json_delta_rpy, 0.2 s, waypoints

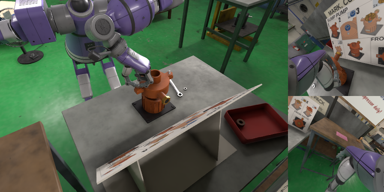R 420 -434 217, 0 0 -100, 100 0 0, 96, tips 15 -12 123, 21 106 124, 4 106 125, -13 107 122. L 534 104 143, 0 -1 -100, -46 -89 1, 2, tips 18 -34 107, 19 -58 108, 7 -43 74, -10 -40 65. Base. Camera 959 -34 550, -66 24 -71, 36 93 -2

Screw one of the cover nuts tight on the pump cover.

{"right": {"position": {"x": -0.2, "y": 0.4, "z": -0.1}, "rotation": {"roll": 0.1, "pitch": 0.0, "yaw": 0.0}}, "left": {"position": {"x": -1.6, "y": 0.3, "z": -1.1}, "rotation": {"roll": 0.4, "pitch": -0.1, "yaw": 10.4}, "grip": 0.03, "thumb": {"thumb_x": 0.0, "thumb_y": 0.3, "thumb_z": -1.5}, "index": {"index_x": 0.0, "index_y": 2.7, "index_z": -1.3}, "middle": {"middle_x": 0.0, "middle_y": -0.1, "middle_z": -0.8}, "ring": {"ring_x": 0.1, "ring_y": -0.1, "ring_z": 0.3}}, "base": {"forward": -0.2, "left": 0.1, "turn_left": 0.0}}
